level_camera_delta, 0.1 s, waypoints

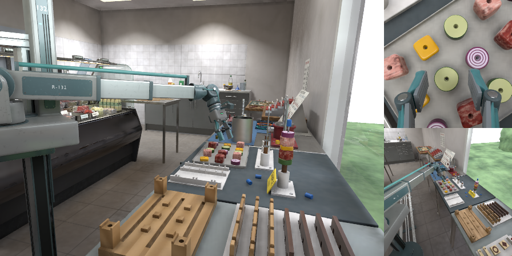R 166 279 1180, 34 87 -36, -73 0 -68, 52. Base. Camera 1167, 1 20 98, 100 -3 0

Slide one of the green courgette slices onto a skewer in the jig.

R503536502 B500500500
